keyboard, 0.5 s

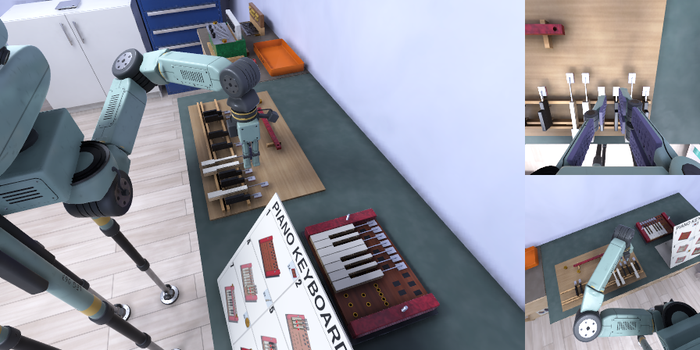R -59 538 569, 1 100 0, 28 0 -96, 19. Base. Camera 641, -3 73 68, 100 4 0

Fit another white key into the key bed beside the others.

> a74 f11 w33
